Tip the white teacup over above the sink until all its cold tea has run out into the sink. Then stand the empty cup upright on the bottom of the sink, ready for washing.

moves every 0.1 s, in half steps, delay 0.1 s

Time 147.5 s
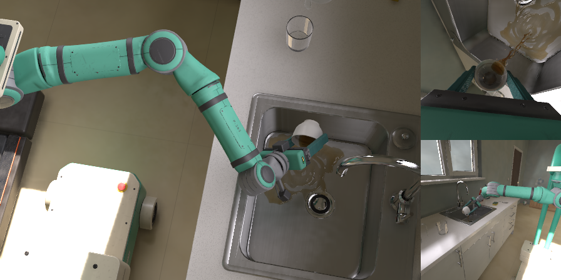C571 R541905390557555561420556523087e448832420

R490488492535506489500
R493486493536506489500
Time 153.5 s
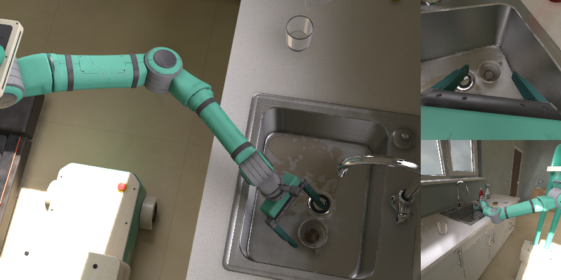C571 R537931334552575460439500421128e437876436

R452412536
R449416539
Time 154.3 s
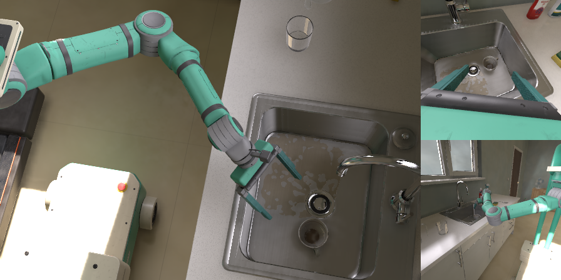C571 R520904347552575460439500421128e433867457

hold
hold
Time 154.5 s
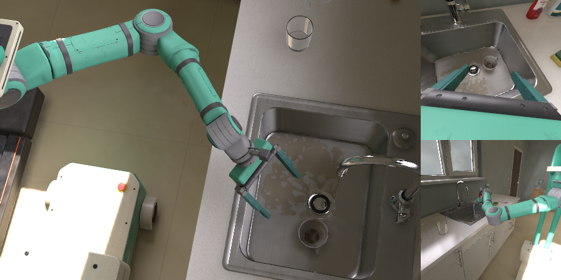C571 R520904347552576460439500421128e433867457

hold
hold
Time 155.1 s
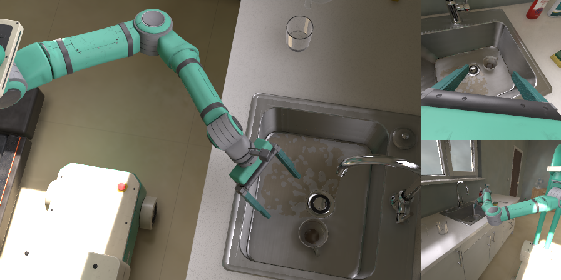C571 R520904347552576460439500421128e433867457

hold
hold
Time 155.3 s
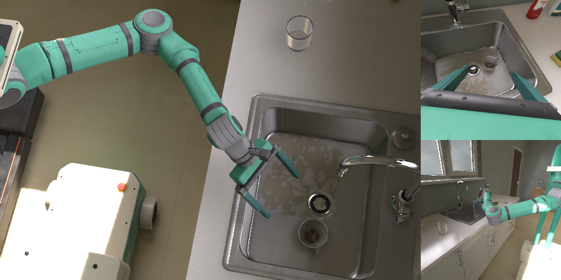C571 R520904347552576460439500421128e433867457

hold
hold
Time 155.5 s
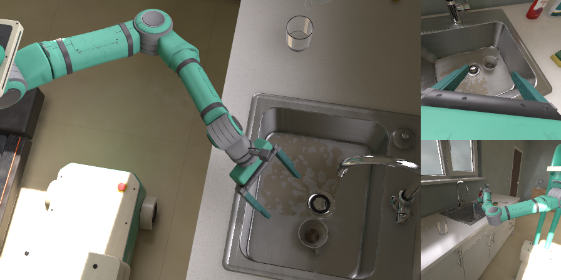C571 R520904347552576460439500421128e433867457

hold
hold
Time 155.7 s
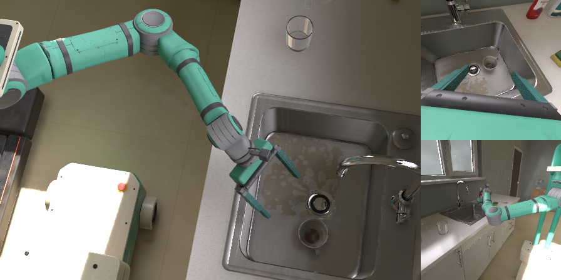C571 R520904347552576460439500421128e433867457

done
